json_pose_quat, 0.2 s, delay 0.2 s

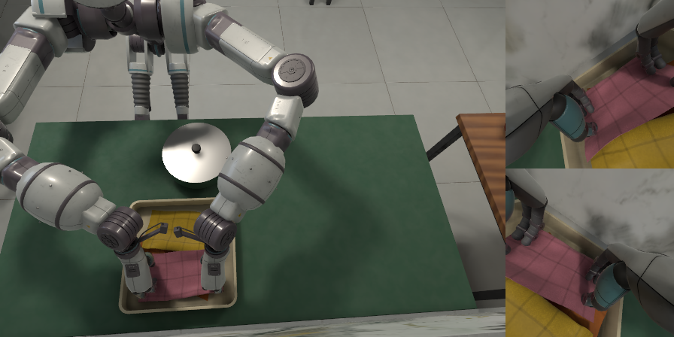R 887 93 831, -16 0 -99, 99 2 -16, 31, tips 21 32 153, 30 83 155, 6 84 154. L 882 282 831, -23 0 -97, -97 -2 23, 23, tips 22 -37 152, 30 -79 153, 6 -81 154. Base. Camera 1017 345 1850, -42 7 -90, 4 100 5
{"right": {"position": [0.887, 0.093, 0.831], "rotation": [0.059, -0.697, -0.712, 0.055], "gripper": 0.031, "thumb": [0.021, 0.032, 0.153], "index": [0.030, 0.083, 0.155], "middle": [0.006, 0.084, 0.154]}, "left": {"position": [0.882, 0.282, 0.831], "rotation": [0.081, 0.708, -0.697, -0.081], "gripper": 0.023, "thumb": [0.022, -0.037, 0.152], "index": [0.030, -0.079, 0.153], "middle": [0.006, -0.081, 0.154]}, "base": [0.000, 0.000, 0.000]}

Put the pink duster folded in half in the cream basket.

{"right": {"position": [0.894, 0.094, 0.828], "rotation": [0.060, -0.697, -0.712, 0.056], "gripper": 0.034, "index": [0.030, 0.087, 0.155], "middle": [0.007, 0.086, 0.155]}, "left": {"position": [0.890, 0.282, 0.831], "rotation": [0.081, 0.708, -0.697, -0.082], "gripper": 0.025, "thumb": [0.022, -0.036, 0.153], "index": [0.030, -0.080, 0.154], "middle": [0.006, -0.080, 0.154]}}
